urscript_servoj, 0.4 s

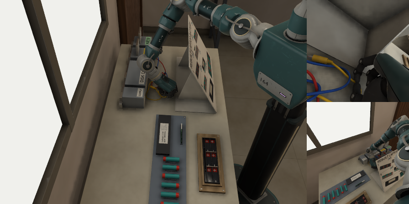R joints 40 91 -91 96 -64 67 34, 187 -435 4, -1 1 -100, -69 73 1, 0, tips 19 39 107, 24 51 108, 6 45 63, -10 43 56, -22 42 51. Torso joints 740. Base. Camera 826 384 1012, -39 -58 -71, -83 56 1
servoj([0.6989, 1.5898, -1.5906, 1.6762, -1.1130, 1.1647, 0.5977])
rq_move(255)
set_thumb([0.019, 0.039, 0.107])
set_index([0.024, 0.051, 0.108])
set_middle([0.006, 0.045, 0.063])
set_ring([-0.010, 0.043, 0.056])
set_little([-0.022, 0.042, 0.051])
set_torso([0.740])
set_base([0.000, 0.000, 0.0000])

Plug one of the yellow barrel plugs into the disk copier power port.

servoj([0.7079, 1.5665, -1.5768, 1.6805, -1.1378, 1.1834, 0.6295])
set_thumb([0.018, 0.047, 0.103])
set_index([0.021, 0.044, 0.104])
set_middle([0.006, 0.044, 0.063])
set_ring([-0.011, 0.043, 0.055])
set_little([-0.021, 0.042, 0.051])
set_base([0.000, 0.000, 0.0002])
